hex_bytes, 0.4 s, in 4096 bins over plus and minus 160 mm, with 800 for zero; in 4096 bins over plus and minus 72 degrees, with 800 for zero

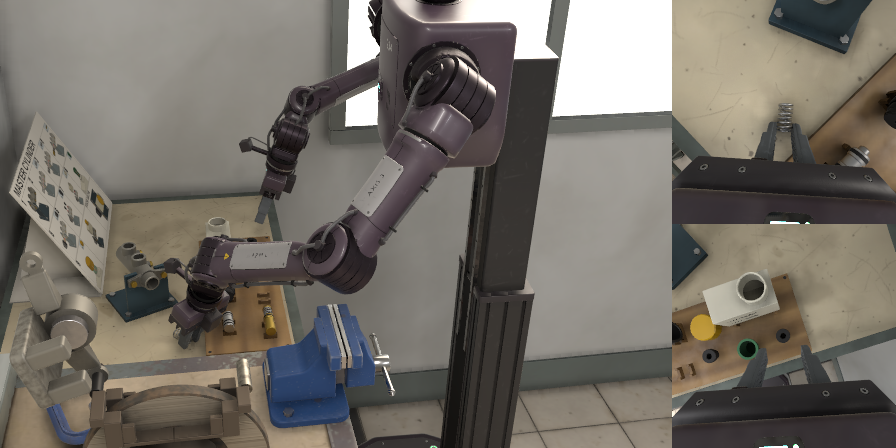R -149 976 1761, -33 94 2, 6 1 100, 45. L -269 1064 1396, -30 93 23, 62 1 78, 20. Base. Camera 1880, 1 49 87, 100 -2 0

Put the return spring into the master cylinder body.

8008008008008008009648EA7FF6B07D37FC86DFFF800800800
